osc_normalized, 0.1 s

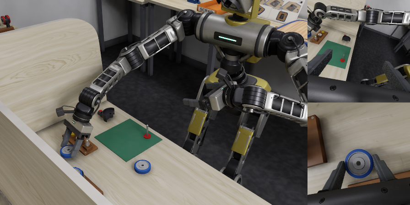R 695 -307 35, 50 -11 -86, -21 -98 0, 58. L 420 57 275, -17 -92 -35, -99 14 10, 110. Camera 1272 494 835, -68 -50 -53, -60 80 2

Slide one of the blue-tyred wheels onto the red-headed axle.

[-0.051, 0.027, 0.099, -0.001, 0.001, 0.055, 0.16, 0.000, 0.000, 0.000, 0.000, 0.000, 0.000, -1.00]
